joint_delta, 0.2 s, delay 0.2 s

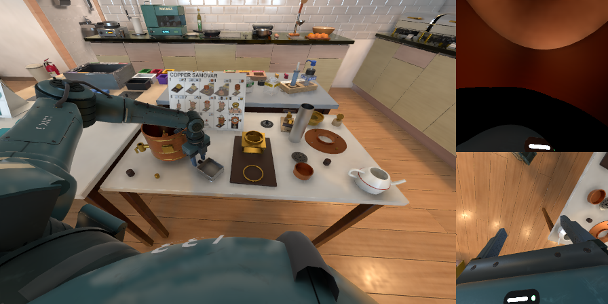R joints 106 75 -74 120 -69 115 -90, 329 -331 333, 0 0 -100, 65 76 0, 110. L joints 92 51 -120 90 88 -64 113, 482 323 23, 1 6 -100, 95 -30 -1, 41. Torso joints 339. Base. Head 22 45. Camera 105 30 529, 66 26 -70, 37 -93 0

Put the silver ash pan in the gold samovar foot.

L492497499496494508503500
